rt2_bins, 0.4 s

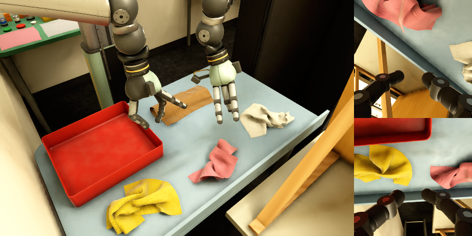R 550 -152 226, 26 -1 -97, 0 100 -1, 21, tips 0 -20 145, 23 102 129, 0 18 146, -23 101 130. L 632 95 205, 47 9 -88, -57 79 -22, 22, tips 0 21 145, 23 -102 129, 0 -19 147, -23 -102 130. Base. Camera 984 -375 714, -58 41 -70, 60 80 -2

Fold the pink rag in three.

0 130 127 127 128 128 128 214 128 128 128 128 128 128 128 128 128 128 128 128 130 127 127 128 128 128 210 128 128 128 128 128 128 128 128 128 128 128 128 128 128 128
